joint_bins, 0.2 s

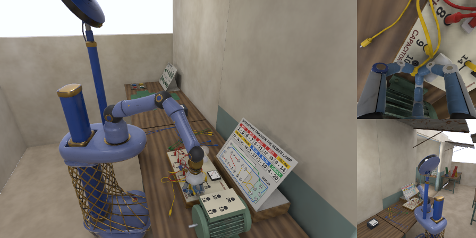R joints 10 63 -37 78 42 54 -80, 531 -292 69, 0 1 -100, 92 38 0, 7, tips 0 -14 132, 8 7 130, -4 9 130. Torso joints 585. Base. Camera 472 -1036 909, -3 88 -48, 100 3 1

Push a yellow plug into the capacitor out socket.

131 124 130 129 129 131 126 0 128 128 128 128 128 128 128 128 128 128 128 128 128
